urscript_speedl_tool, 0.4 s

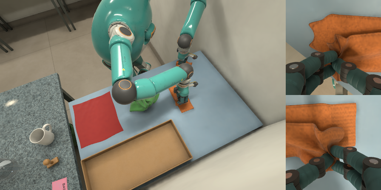R 176 773 344, 6 98 -18, 32 -19 -93, 0, tips 0 -8 145, 12 4 147, -12 4 147. L 226 772 632, 18 95 24, -56 30 -77, 0, tips 0 7 145, 12 -3 147, -12 -4 147. Base. Camera 833, -5 89 45, 100 5 0

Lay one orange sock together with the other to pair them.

speedl(in_tool([0.045, 0.009, 0.064, 0.00, 0.00, 0.00]), a=5) # right
rq_move(255) # right
set_thumb([0.000, 0.000, 0.000]) # right
set_index([0.000, 0.000, 0.000]) # right
set_middle([0.000, 0.000, 0.000]) # right
speedl(in_tool([0.042, -0.007, 0.067, 0.04, -0.01, 0.00]), a=5) # left
rq_move(255) # left
set_thumb([0.000, 0.000, 0.000]) # left
set_index([0.000, 0.000, 0.000]) # left
set_middle([0.000, 0.000, 0.000]) # left
set_base([0.000, 0.000, 0.000])
